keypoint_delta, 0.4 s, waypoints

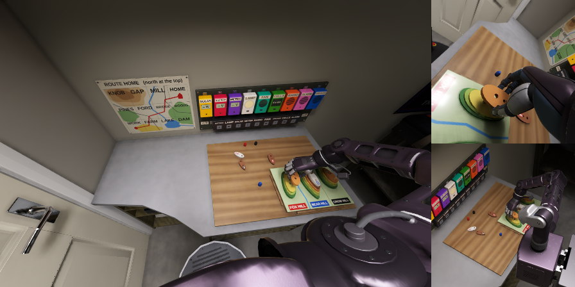R 343 566 291, 5 100 -3, -99 5 13, 32, tips 10 19 107, 21 63 106, 2 64 105, -11 71 102, -23 73 92. Base. Head -17 50. Camera 681, 0 77 64, 100 0 0

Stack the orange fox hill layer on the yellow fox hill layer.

R500515500486501501515500497t501524494i499489498m500488496r500500500l500500500 B500500500
